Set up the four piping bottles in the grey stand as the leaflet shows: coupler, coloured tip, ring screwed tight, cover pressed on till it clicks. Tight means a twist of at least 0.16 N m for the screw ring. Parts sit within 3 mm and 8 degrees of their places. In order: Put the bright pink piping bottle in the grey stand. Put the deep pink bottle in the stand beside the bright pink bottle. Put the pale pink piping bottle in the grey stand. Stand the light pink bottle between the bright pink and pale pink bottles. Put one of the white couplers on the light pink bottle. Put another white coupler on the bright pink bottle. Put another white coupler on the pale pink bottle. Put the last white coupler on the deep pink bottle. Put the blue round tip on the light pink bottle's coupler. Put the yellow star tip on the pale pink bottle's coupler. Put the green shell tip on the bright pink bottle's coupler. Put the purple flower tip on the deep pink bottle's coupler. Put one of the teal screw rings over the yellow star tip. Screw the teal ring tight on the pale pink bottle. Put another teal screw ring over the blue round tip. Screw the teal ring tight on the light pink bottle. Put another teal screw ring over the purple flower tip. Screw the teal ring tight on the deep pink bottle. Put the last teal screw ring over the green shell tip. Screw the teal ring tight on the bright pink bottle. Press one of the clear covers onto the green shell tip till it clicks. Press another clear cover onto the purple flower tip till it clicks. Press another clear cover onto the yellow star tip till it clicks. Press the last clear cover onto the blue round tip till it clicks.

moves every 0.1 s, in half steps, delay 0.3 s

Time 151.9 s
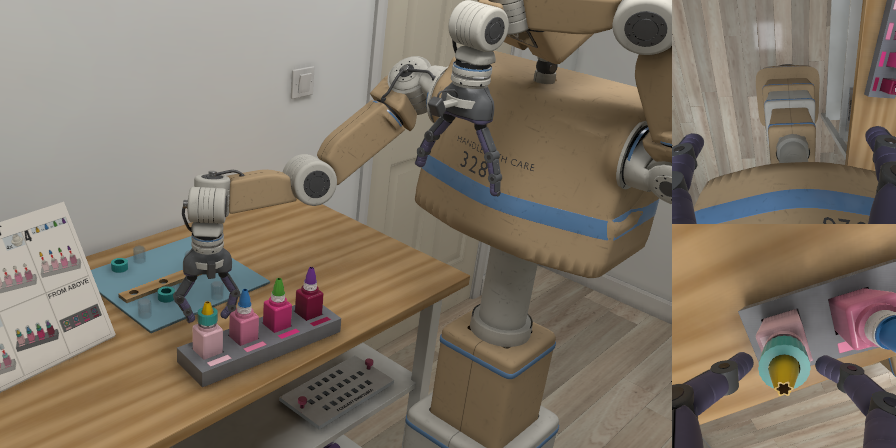C526 R453715573500600500594500533050t500467646i500533647e501655609 L559619538500600500429500571126t500575646i500426647e617549525

Rt500504500i500495500
R504494501t500504500i500495500
Rt500504500i500495500
Rt500499500i500499500
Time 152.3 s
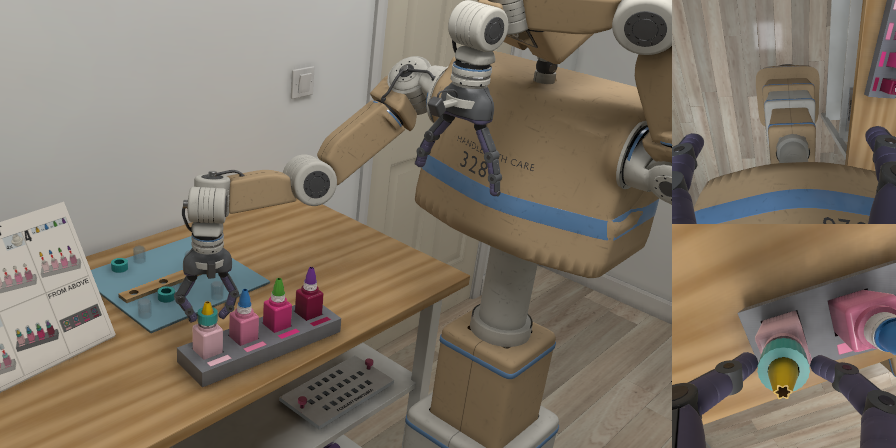C526 R453715573500600500595500533041t500471646i500529647e501655609 L559619538500600500429500571126t500575646i500426647e617549525

Rt500508498i500486496
Rt500518494i500472489
Rt500526489i500463482
R504494501500524500500t500525490i500465483
R504494501500566500500t500526490i500464483
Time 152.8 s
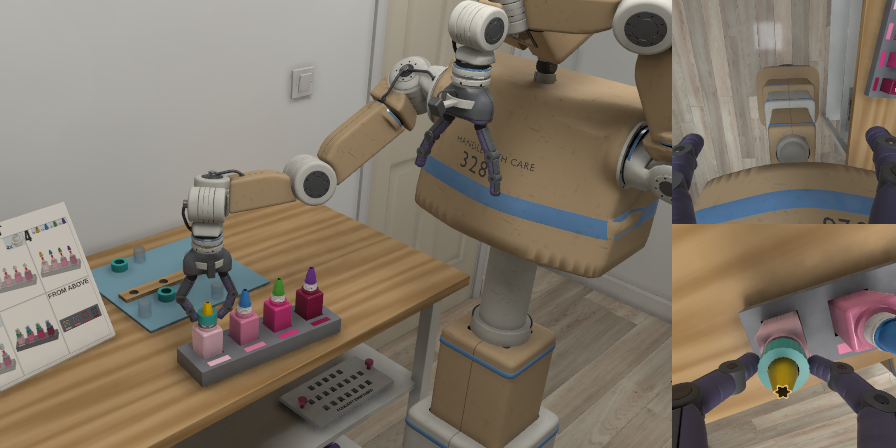C526 R453715573500600500595500533034t500474646i500525646e501655609 L559619538500600500429500571126t500575646i500426647e617549525

R504494501500598500500
R504496501500610500500
R504496501500612500500
R504496501501614501500
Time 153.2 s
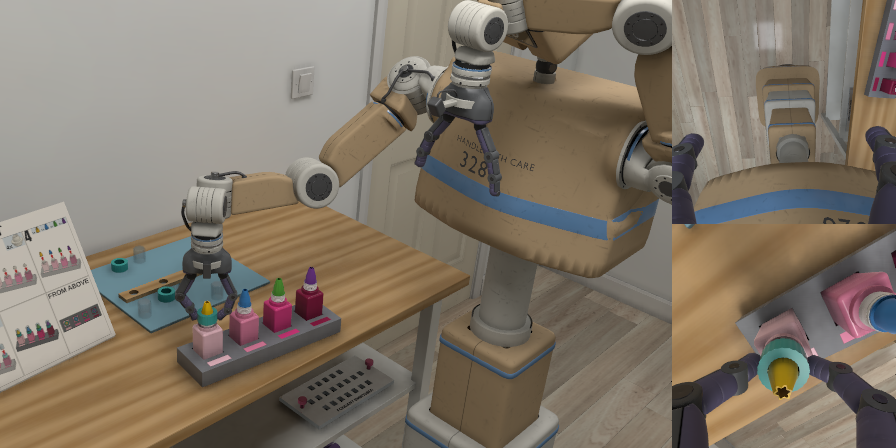C526 R453715573500600500600500504032t500476645i500524646e502657609 L559619538500600500429500571126t500575646i500426647e617549525

R504496501501614501500
R504496501501610501500
R504494501501610501500
R503494500500612503500
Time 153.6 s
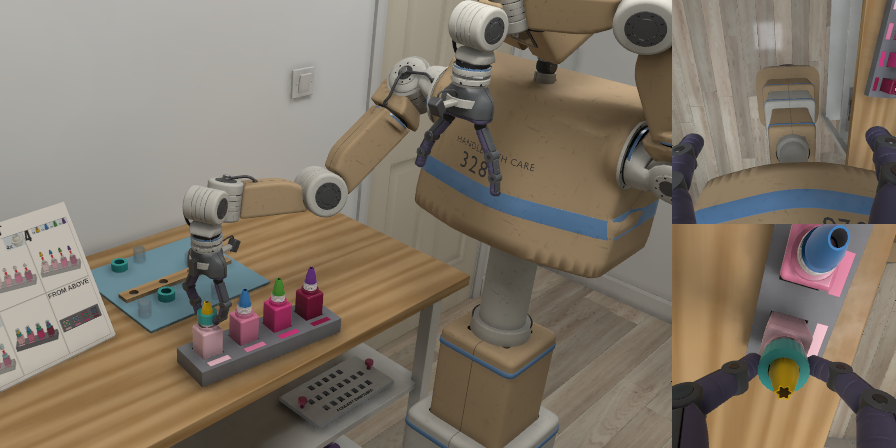C526 R453715573501600500572500431032t500476645i500524646e506661609 L559619538500600500429500571126t500575646i500426647e617549525

R503496500499610501500
R503496500499612501500
R504496501500612500500
R504496501501614501500
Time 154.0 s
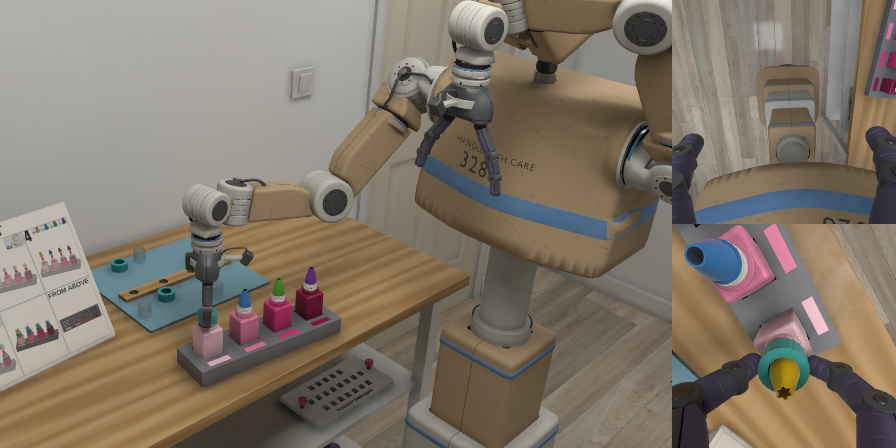C526 R453715573500600500501500400032t500476645i500524646e509664609 L559619538500600500429500571126t500575646i500426647e617549525

R504496501501612501500
R503496500500612500500
R503496500500610500500
R503496500501612501500
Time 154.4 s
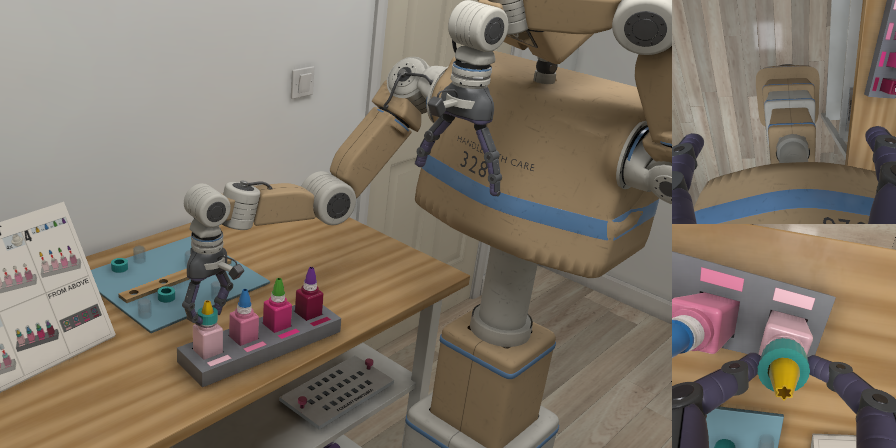C526 R453715573500600500429500429032t500476645i500524646e510665610 L559619538500600500429500571126t500575646i500426647e617549525

R503496503501614501500
R503496503500612503500
R504496501500612503500
R503496500500612500500
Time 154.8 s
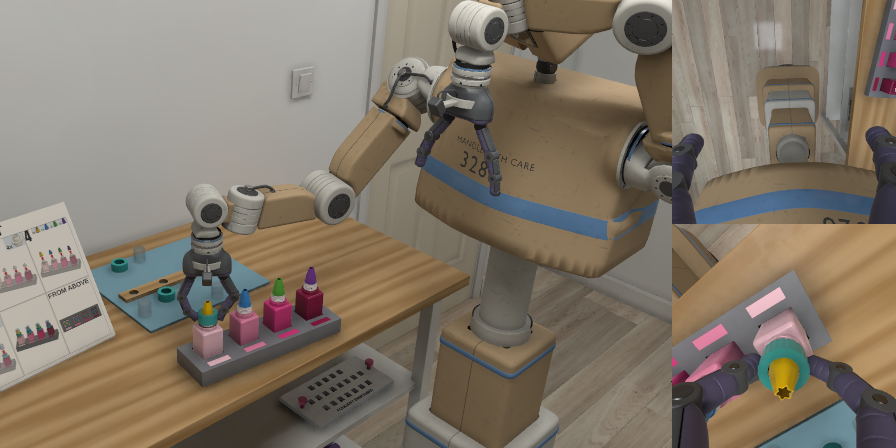C526 R453715573500600500400500501032t500476645i500524646e510665610 L559619538500600500429500571126t500575646i500426647e617549525

R501496501500610500500
R503496500501612501500
R504496501501610501500
R504494501501612501500
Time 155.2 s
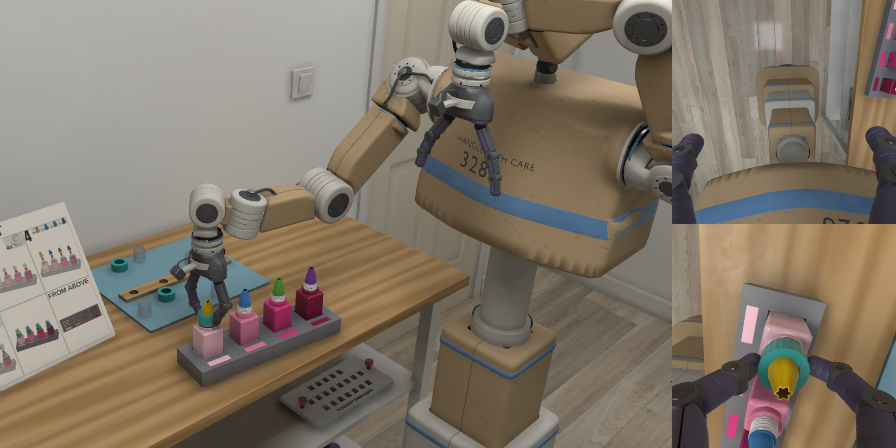C526 R453715573501600499431501572032t500476645i500524646e509663609 L559619538500600500429500571126t500575646i500426647e617549525

R504494501501612501500
R504494501501612501500
R504496501501612501500
R504496501500612500500
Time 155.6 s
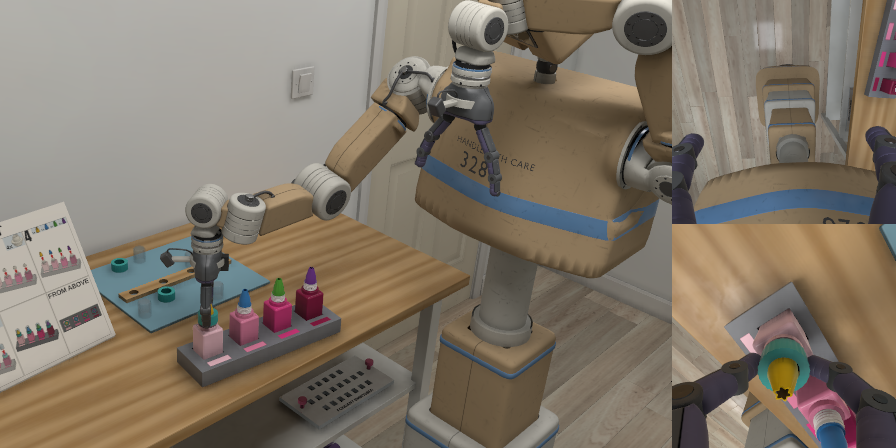C526 R453715573500600499503501600032t500476645i500524646e507660606 L559619538500600500429500571126t500575646i500426647e617549525

R504494501501610499500
R504494501501612499500e496472475
R504494501503588500500
R506494503501546501500
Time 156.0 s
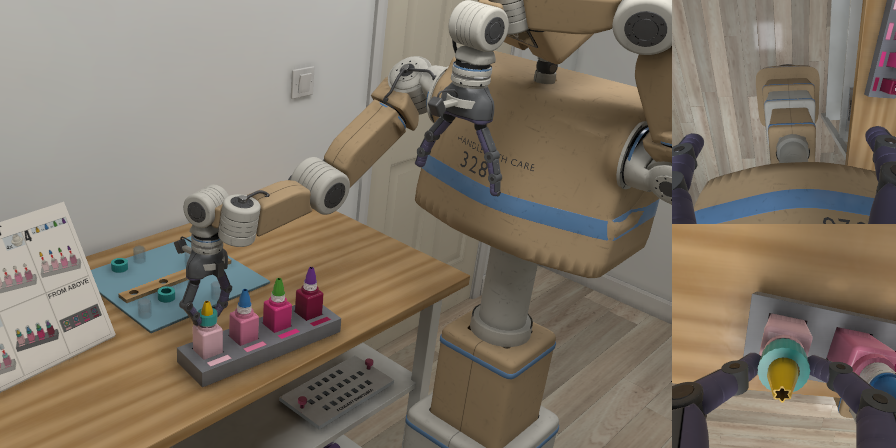C526 R453716573500600499573501568032t500476645i500524646e506654600 L559619538500600500429500571126t500575646i500426647e617549525

hold
hold
hold
hold
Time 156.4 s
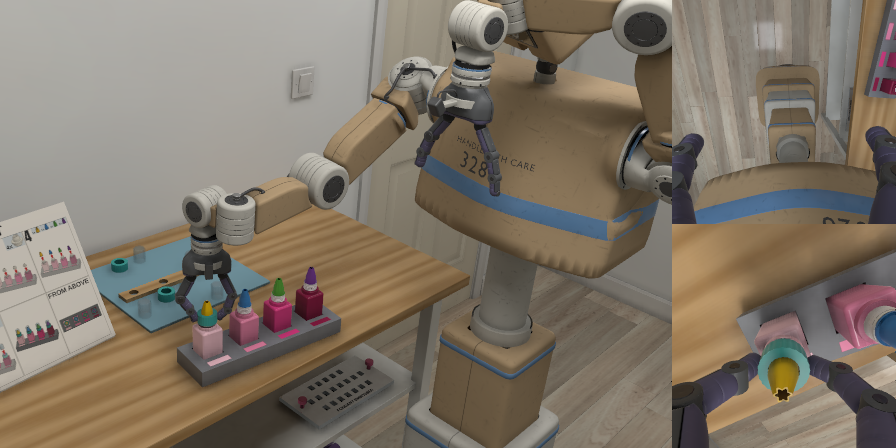C526 R453716573500600500597500524032t500476645i500524646e505650597 L559619538500600500429500571126t500575646i500426647e617549525

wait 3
R504492501500496500500t500513496i500480494
R504492501500486500500t500501500i500499500e500508508
R504494501500448500500t500498500i500502500e502524521
R506496503500408500500t500496500i500504500
R506496503500384500500t500493500i500506500
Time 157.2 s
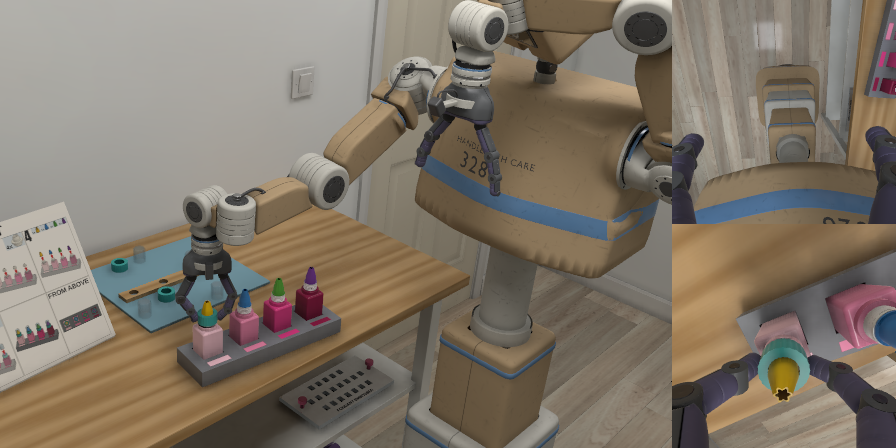C526 R453716573500600500597500525032t500476645i500524646e505650597 L559619538500600500429500571126t500575646i500426647e617549525

R506496503499382499500t500492500i500507500
R504496501499380499500t500495500i500505500
R504496501497384500500
R504496501499382501500
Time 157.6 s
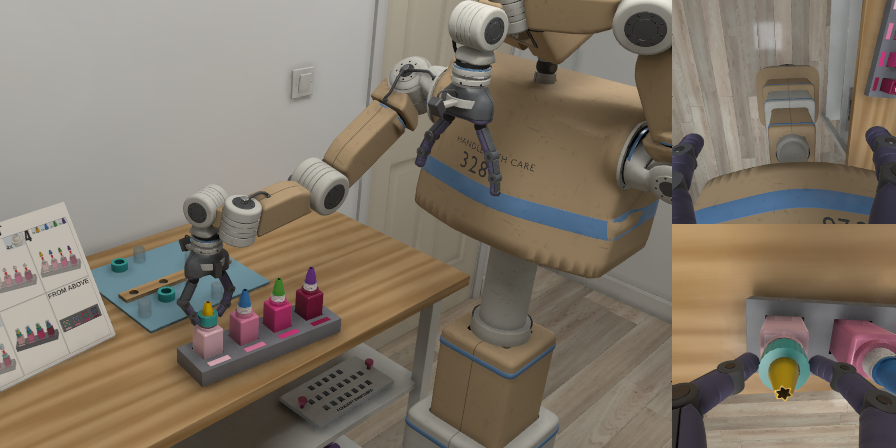C526 R453715573500600501570499572041t500471646i500528647e506656602 L559619538500600500429500571126t500575646i500426647e617549525

R504496501500382500500
R504496501499382499500
R503496500499382499500
R503496500499380499500
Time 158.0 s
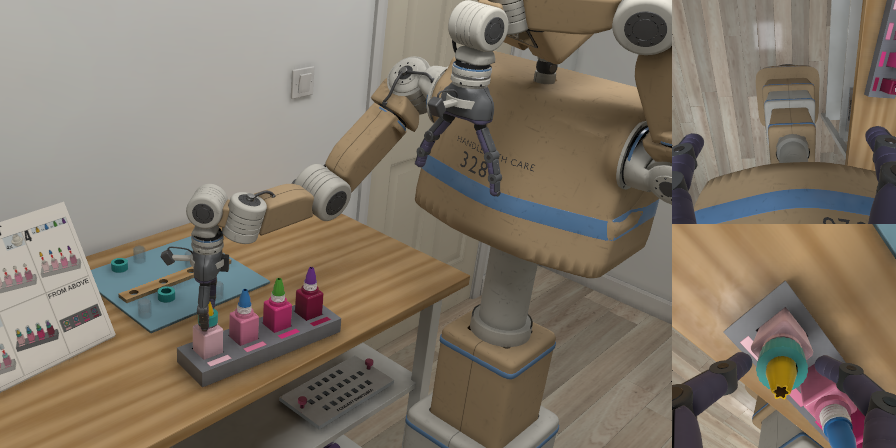C526 R454715573500600500492500600051t500466646i500533647e508661607 L559619538500600500429500571126t500575646i500426647e617549525

R503496500497380500500
R504496501497380500500
R504498501500380500500
R503496500500382500500
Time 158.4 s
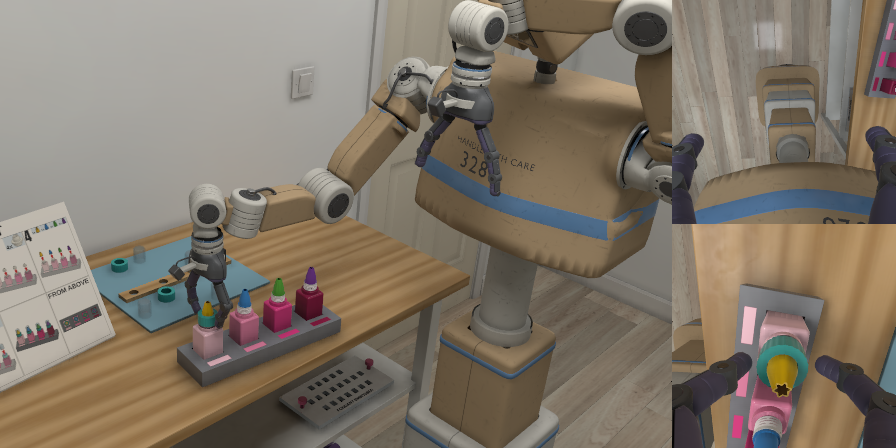C526 R453715573500600501421500561051t500466646i500533647e509664610 L559619538500600500429500571126t500575646i500426647e617549525

R503496500500382500500
R503496500500382500500
R506496500500384500500
R506496500499382499500
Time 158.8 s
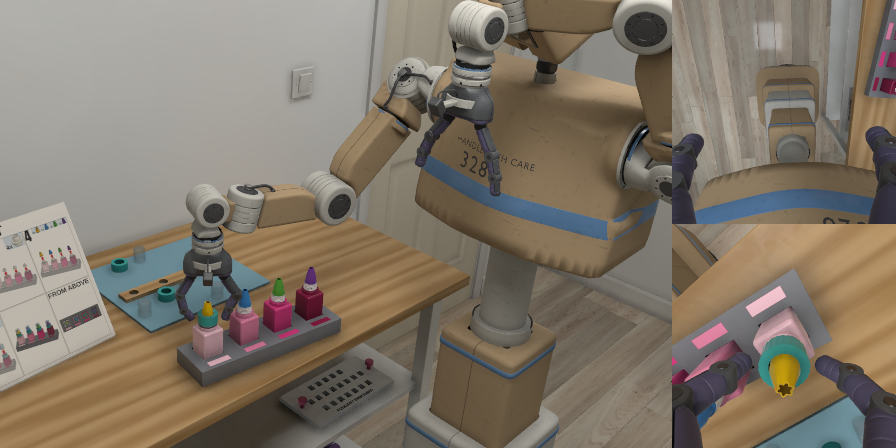C526 R453715573500600500402500480051t500466646i500533647e510665610 L559619538500600500429500571126t500575646i500426647e617549525

R503496500499382499500
R503496500500382500500
R503496500500380500500
R504496501500382500500
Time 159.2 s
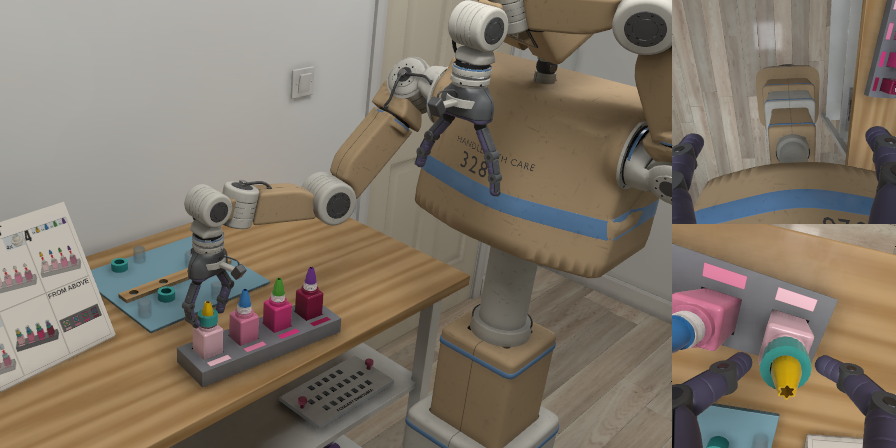C526 R454715573500600500450500413051t500466646i500533647e510665610 L559619538500600500429500571126t500575646i500426647e617549525

R503494503500382500500
R504496501500382500500
R503496500500380500500
R504496501500382500500
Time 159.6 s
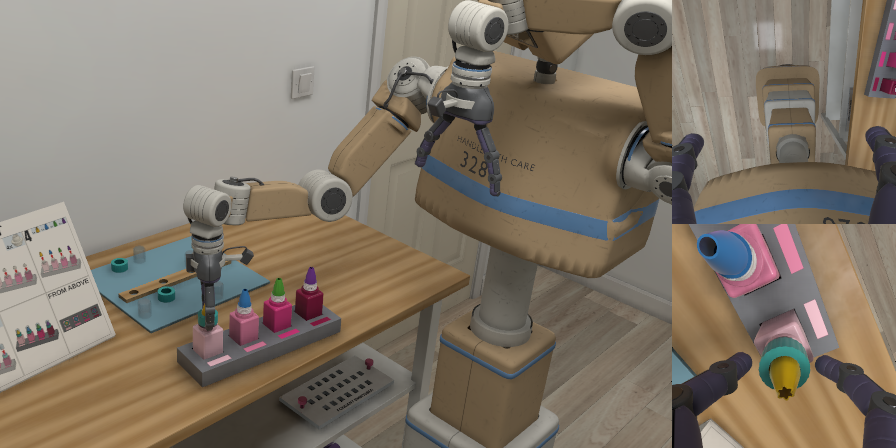C526 R453715573500600500532500405051t500466646i500533647e508663609 L559619538500600500429500571126t500575646i500426647e617549525

R504494501500384500500
R504496501500384500500
R504494501501388499500
R506494503501428499500
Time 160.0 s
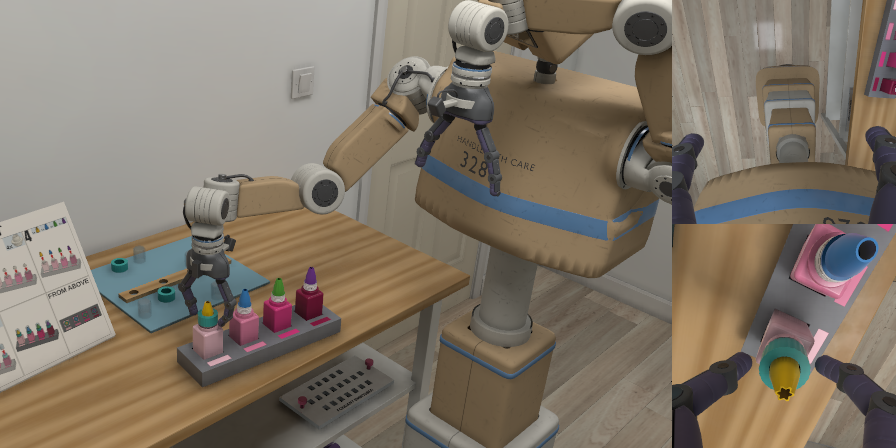C526 R453715573500600500592500461051t500466646i500533647e504659609 L559619538500600500429500571126t500575646i500426647e617549525

hold
R506496500499496499500
hold
hold
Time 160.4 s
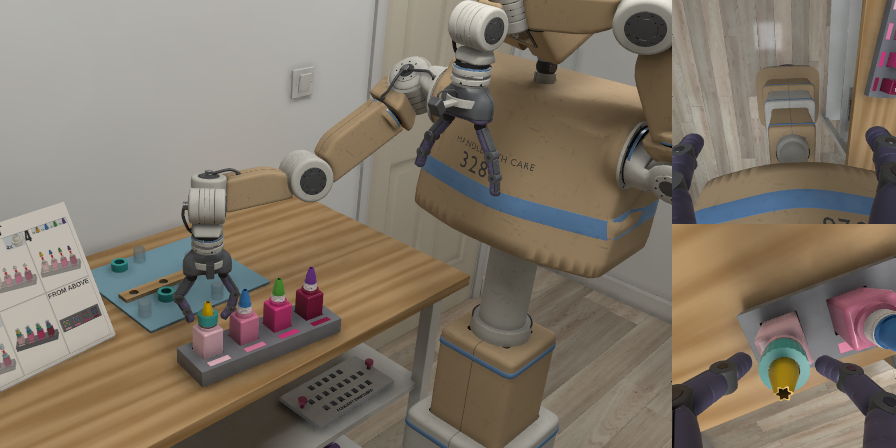C526 R453715573500600501595500532051t500466646i500533647e498653610 L559619538500600500429500571126t500575646i500426647e617549525

Rt500504501i500495500
hold
Rt500504500i500495500
Rt500505500i500495500
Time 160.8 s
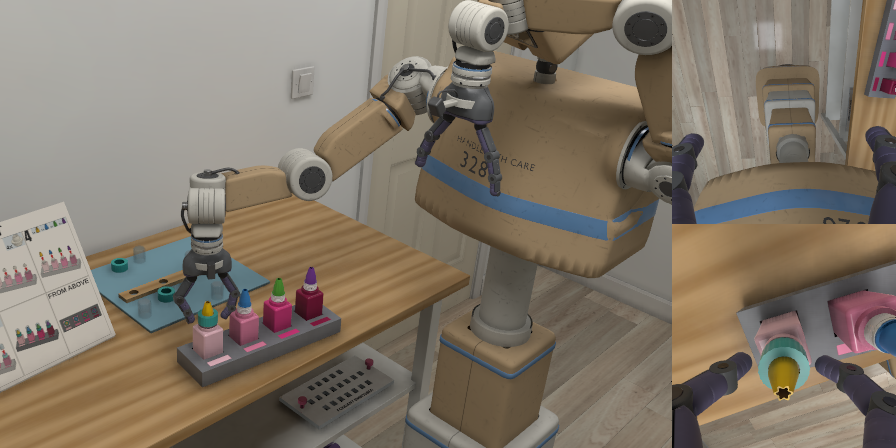C526 R453715573500600500594500533051t500466646i500533647e498653610 L559619538500600500429500571126t500575646i500426647e617549525

Rt500506500i500495500
Ri500495500
Rt500505500i500499500
Rt500506498i500492498
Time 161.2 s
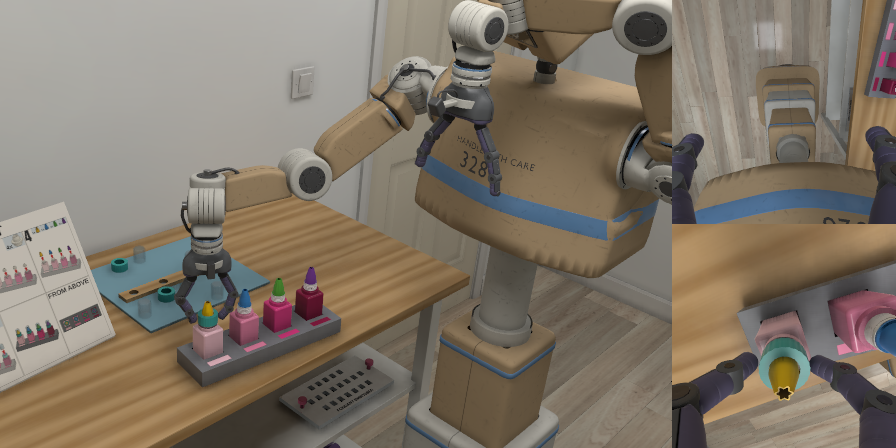C526 R453715573500600500594500533039t500472646i500527647e498653610 L559619538500600500429500571126t500575646i500426647e617549525

Rt500515495i500477492
Rt500524490i500464484
R504494501500508500500t500525489i500462482
R504494501501544501500t500526489i500462482
R504494501501586501500
R507496501499608501500
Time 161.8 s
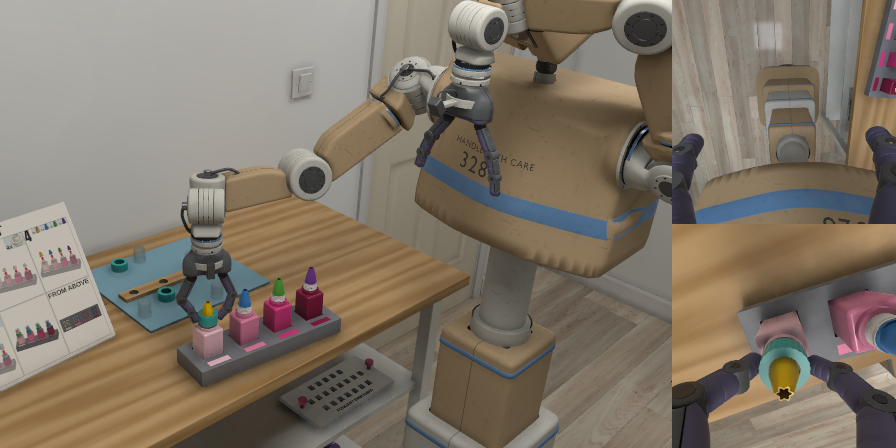C526 R453715573500600500595500533032t500476646i500524646e498653610 L559619538500600500429500571126t500575646i500426647e617549525

R504496501499614501500
R504496501501614501500
R504494501501612501500
R504494501501612501500
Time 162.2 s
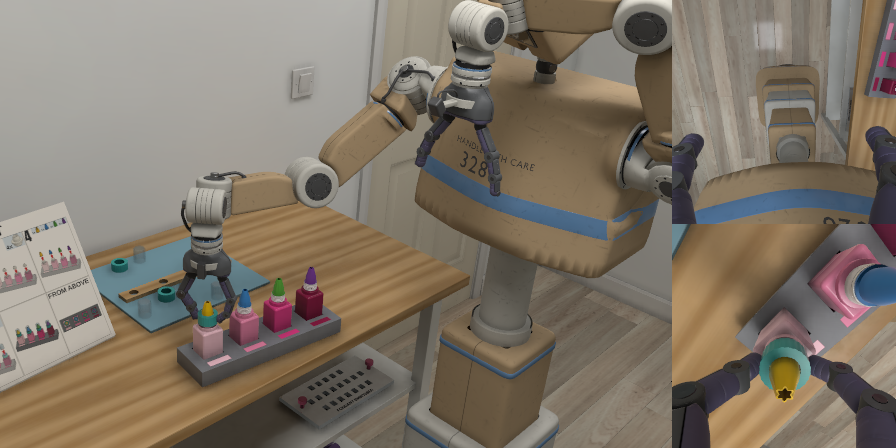C526 R453716573500600500596500473031t500476646i500524646e502657609 L559619538500600500429500571126t500575646i500426647e617549525

R504496501501614501500
R504496501501614501500
R503496500500616503500
R503496500500614503500
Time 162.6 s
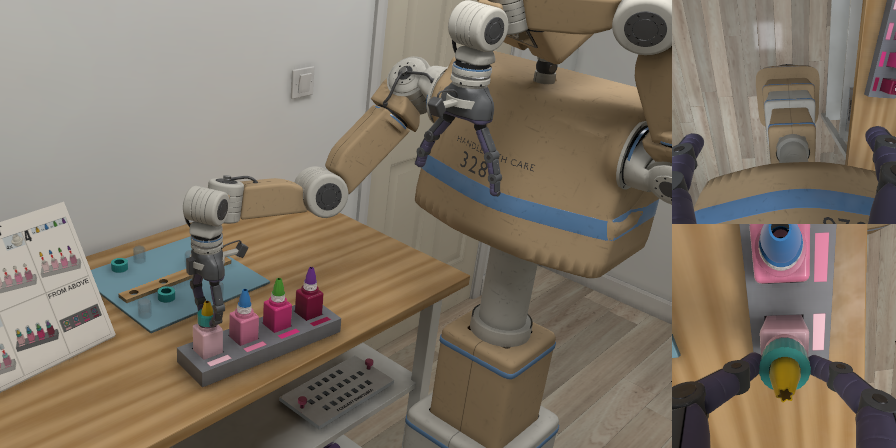C526 R453715573501600500548500412031t500477646i500524646e507661609 L559619538500600500429500571126t500575646i500426647e617549525

R504496501500612500500
R504496501500614500500
R504496501501614501500
R504496501501614501500
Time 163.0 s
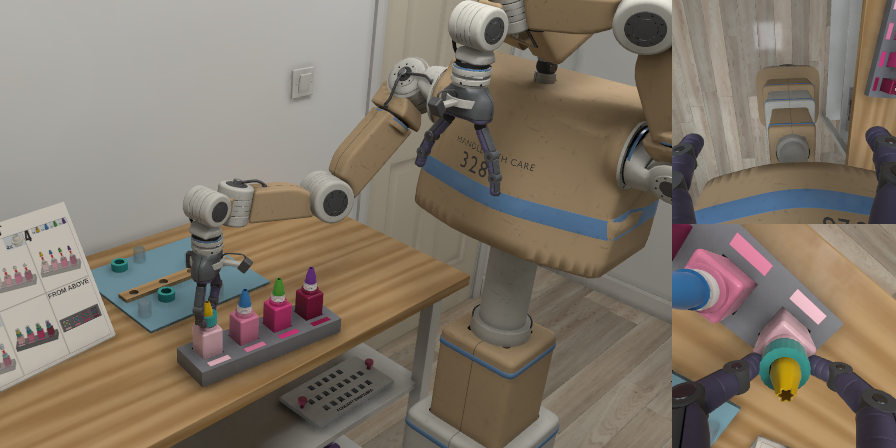C526 R453716573500600500469500405031t500476646i500524646e509664610 L559619538500600500429500571126t500575646i500426647e617549525

R504496501501612501500
R503496500500612500500
R503496500500614500500
R501496501501614501500
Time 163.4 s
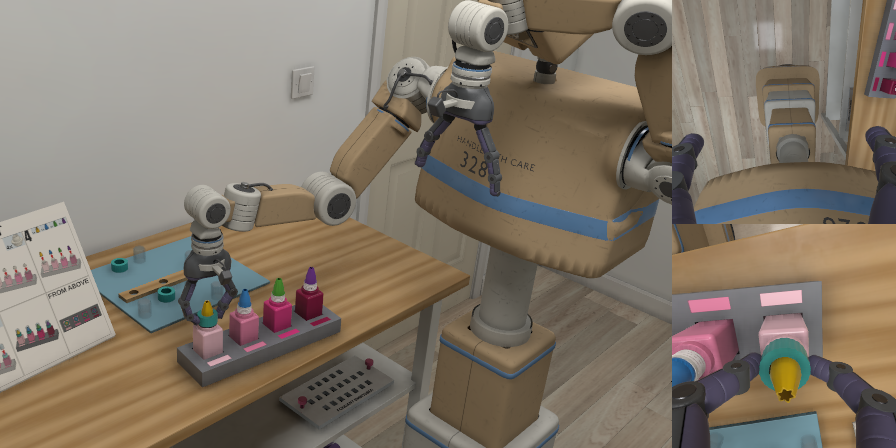C526 R454716573500600500410500457031t500476646i500524646e510665610 L559619538500600500429500571126t500575646i500426647e617549525

R503496503501612501500
R504496501501614501500
R504496501500612500500
R504496501501614501500
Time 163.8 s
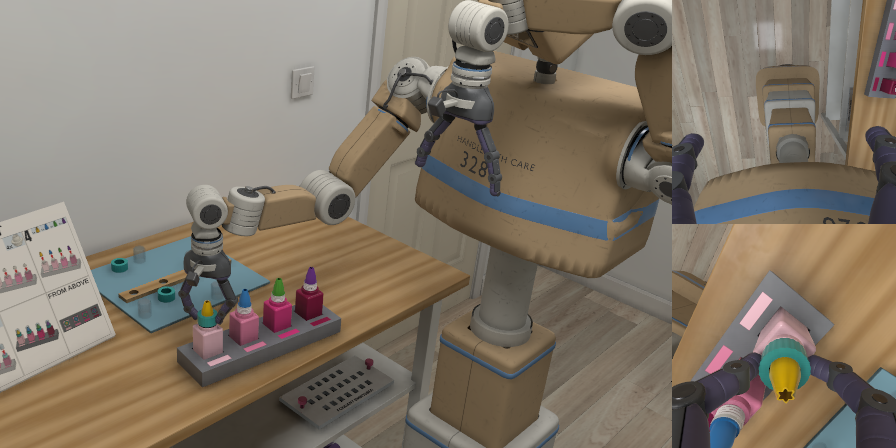C526 R453716573500600500407500536031t500476646i500524646e510665610 L559619538500600500429500571126t500575646i500426647e617549525

R503496503501614501500
R504496501501612501500
R503496500501612501500
R503496500501614501500
